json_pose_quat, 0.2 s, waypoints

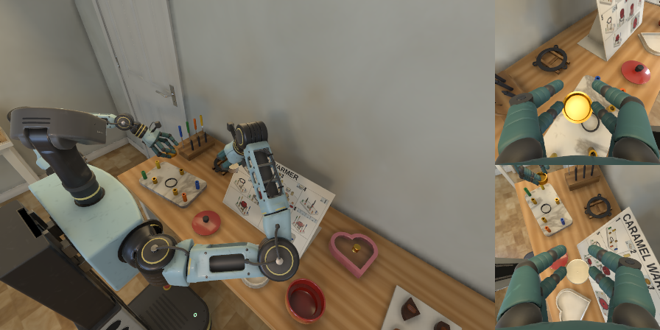R 442 -141 341, 21 50 -84, 92 -38 0, 30, tips 19 -23 131, 19 23 131, -19 24 131, -19 -24 131. L 442 218 200, 46 -60 -65, -79 -61 0, 39, tips 19 28 131, 19 -27 131, -19 -29 131, -19 29 131. Base. Camera -8 -535 874, 59 43 -68, 61 -79 4
{"right": {"position": [0.442, -0.141, 0.341], "rotation": [0.157, -0.798, -0.532, -0.236], "gripper": 0.030, "thumb": [0.019, -0.023, 0.131], "index": [0.019, 0.023, 0.131], "middle": [-0.019, 0.024, 0.131], "ring": [-0.019, -0.024, 0.131]}, "left": {"position": [0.442, 0.218, 0.200], "rotation": [0.183, 0.816, -0.401, 0.374], "gripper": 0.039, "thumb": [0.019, 0.028, 0.131], "index": [0.019, -0.027, 0.131], "middle": [-0.019, -0.029, 0.131], "ring": [-0.019, 0.029, 0.131]}, "base": [0.000, 0.000, 0.000]}

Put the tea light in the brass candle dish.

{"right": {"position": [0.441, -0.140, 0.341], "gripper": 0.029, "middle": [-0.019, -0.005, 0.119], "ring": [-0.019, 0.004, 0.119]}, "left": {"position": [0.442, 0.219, 0.201], "gripper": 0.040, "index": [0.019, -0.028, 0.131], "middle": [-0.019, 0.010, 0.114], "ring": [-0.019, -0.010, 0.114]}, "base": [-0.004, 0.005, 0.000]}
